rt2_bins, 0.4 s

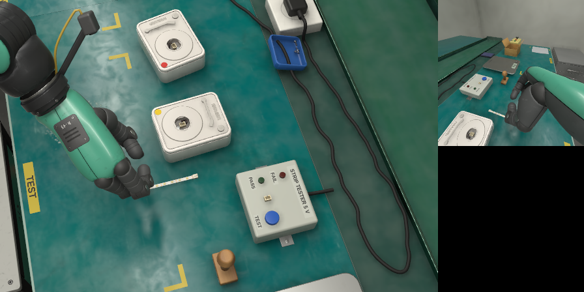R 565 -275 859, 47 5 -88, 5 -100 -2, 2, tips 24 42 133, 27 74 135, 9 54 93. Camera 549 -668 1656, 15 44 -89, 96 -27 3

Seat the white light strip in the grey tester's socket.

0 131 131 95 136 123 107 251 128 128 128 128 128 128 128 128 128
